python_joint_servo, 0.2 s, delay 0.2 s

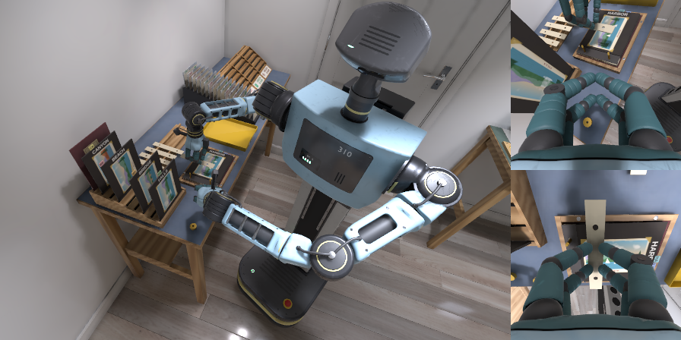R joints -54 27 52 132 -127 98 -36, 182 -477 894, 0 -2 -100, -92 -39 1, 7, tips 19 -12 130, 19 11 130, -19 11 130, -19 -12 130. L joints 65 -12 -93 68 -77 47 -160, 292 -293 939, -36 -66 -66, -75 63 -23, 0, tips 19 6 130, 19 -8 130, -19 -6 130, -19 7 130. Torso joints 754. Base. Camera 638 140 1667, -56 -39 -73, -66 74 11
right.servo_j([-0.938, 0.468, 0.911, 2.298, -2.217, 1.706, -0.633])
right.gripper.move(0.007)
right.move_thumb(0.019, -0.012, 0.130)
right.move_index(0.019, 0.011, 0.130)
right.move_middle(-0.019, 0.011, 0.130)
right.move_ring(-0.019, -0.012, 0.130)
left.servo_j([1.133, -0.215, -1.624, 1.194, -1.343, 0.815, -2.791])
left.gripper.move(0.000)
left.move_thumb(0.019, 0.006, 0.130)
left.move_index(0.019, -0.008, 0.130)
left.move_middle(-0.019, -0.006, 0.130)
left.move_ring(-0.019, 0.007, 0.130)
torso.move(0.754)
base.move(0.000, 0.000, 0.000)

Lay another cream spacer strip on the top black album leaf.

right.servo_j([-0.928, 0.454, 0.779, 2.383, -2.287, 1.697, -0.516])
right.gripper.move(0.000)
right.move_thumb(0.019, -0.006, 0.128)
right.move_index(0.019, 0.002, 0.126)
right.move_middle(-0.019, 0.002, 0.126)
right.move_ring(-0.019, -0.002, 0.126)
left.servo_j([1.133, -0.216, -1.624, 1.195, -1.344, 0.814, -2.789])
left.move_thumb(0.019, 0.004, 0.130)
left.move_index(0.019, -0.004, 0.129)
left.move_middle(-0.019, -0.002, 0.129)
left.move_ring(-0.019, 0.003, 0.129)
